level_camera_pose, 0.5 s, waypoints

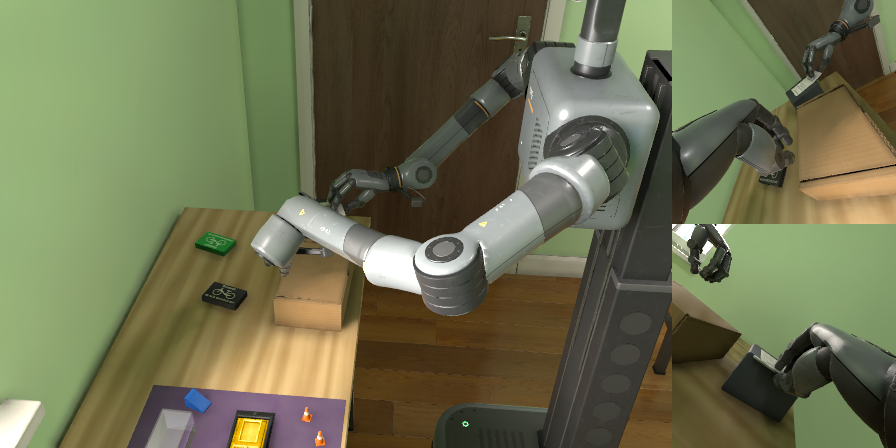R 1 912 1397, -70 70 -13, -69 -71 -14, 3, tips 17 37 123, 24 56 125, 6 57 125, -13 54 121. L -111 857 1095, -4 97 23, 15 23 -96, 9, tips 16 -34 123, 25 -59 125, 6 -59 125, -14 -60 121. Base. Camera 995, 0 57 82, 100 0 0
R500728599430570487431429486003t500500500i500500500m500500500r500500500 L472714524496597523515523404009t500500500i500500500m500500500r500500500 B500500500

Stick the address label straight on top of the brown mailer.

R499722599431571486431429486000t501510497i499493497m500495498r500496498
